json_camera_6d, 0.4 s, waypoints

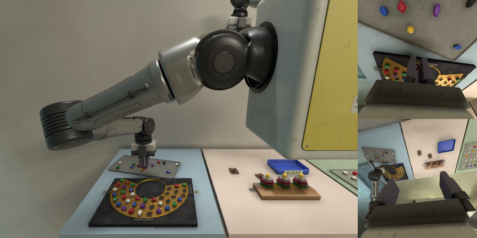R 254 -328 814, -1 97 25, 100 0 2, 94. L -147 193 795, -1 97 26, 100 2 -1, 11. Camera 456, 1 -97 -25
{"right": {"position": [0.254, -0.328, 0.814], "rotation": [-0.021, -0.253, 0.967, 1.000, 0.001, 0.022], "gripper": 0.094}, "left": {"position": [-0.147, 0.193, 0.795], "rotation": [0.016, -0.258, 0.966, 1.000, 0.018, -0.011], "gripper": 0.011}}

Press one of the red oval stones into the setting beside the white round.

{"right": {"position": [0.254, -0.328, 0.814], "rotation": [-0.021, -0.254, 0.967, 1.000, 0.000, 0.022], "gripper": 0.094}, "left": {"position": [-0.068, 0.226, 0.684], "rotation": [0.065, -0.259, 0.964, 0.998, 0.022, -0.061], "gripper": 0.000}}
